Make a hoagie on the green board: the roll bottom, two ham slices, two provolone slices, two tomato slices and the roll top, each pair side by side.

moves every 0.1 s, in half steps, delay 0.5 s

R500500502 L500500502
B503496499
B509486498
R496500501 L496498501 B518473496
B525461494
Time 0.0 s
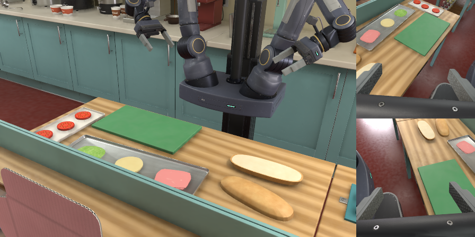C527 R485592588554561442430493428110e506526672 L586590525417556501500497600110e629526596

B529456493
B528457494
B526461494
B519471495
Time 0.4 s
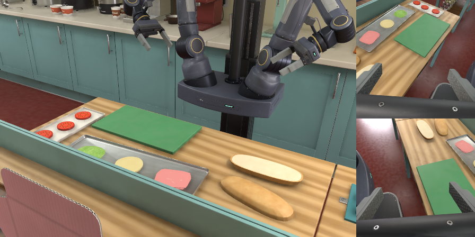C527 R479592588553561441430493429110e500526671 L580591525417555502500497600110e622526595

B511483497
hold
hold
hold
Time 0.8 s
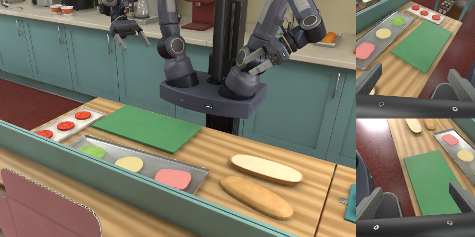C527 R455592588553561441429493430110e479526671 L554590523417556503502497600110e600526592

hold
hold
hold
hold
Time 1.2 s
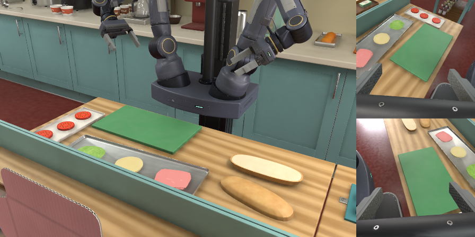C527 R450592588552561440428493431110e474526671 L549590523417556504503497600110e594526591

R498502498500504500467 L502502498500496500494
R493506497500510498500 L503504493500490500500
R487512492499520496500 L504508487502480502500
R480518489497528494500 L505512481502472502500
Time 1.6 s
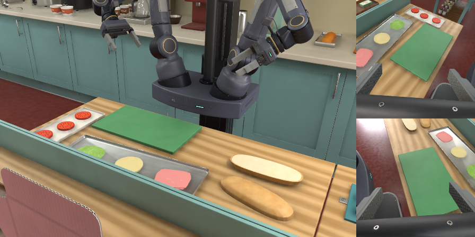C527 R450592588552561440428493431110e474526671 L549590522417556504503497600110e594526591

R475524486497534492500 L508518474502466502500
R473526484499536492500 L510518472502464502500
R471526482499538494500 L510518472502464502500
R469528483499538494500 L509520470504462501500
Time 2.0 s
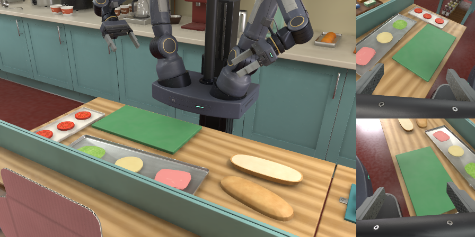C527 R449593588550560438425494434095e474526671 L549591521417556500498497600104e594526592

R469530485501536492500 L509520470504464501500
R469532485503538491500 L509520470504464501500
R467534483503538493500 L511522470504464501500
R467534483505536493500 L513522469504464501500
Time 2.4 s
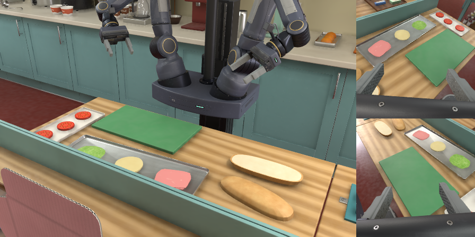C527 R443599583533557425409498459077e475526671 L551596515419555477470494595104e593525596

R465536483507536491500 L513524469506462501500
R465538483507536493500 L513524469508464501500
R463540484509536492500 L515524469508464501500
R463540484511536492500 L515526467508464501500
